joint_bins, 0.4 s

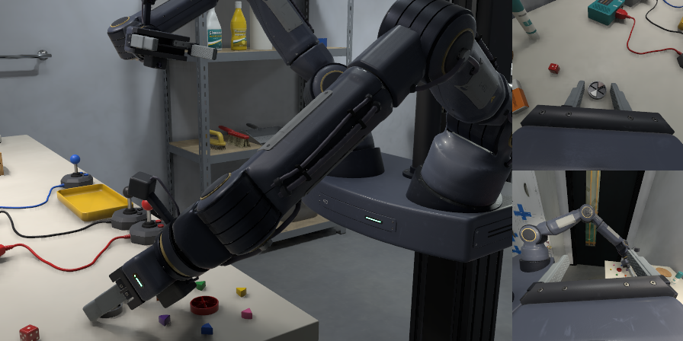R joints 28 24 15 92 55 92 52, 452 -153 1106, -5 100 -7, 98 6 17, 110. L joints 10 62 1 61 45 42 77, 710 136 818, 43 -67 -60, -84 -54 0, 48. Torso joints 450. Camera 920 778 1145, -54 -81 -25, -83 56 -1

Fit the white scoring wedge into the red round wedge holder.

128 128 128 128 128 128 128 255 117 121 116 127 119 132 145 112 128
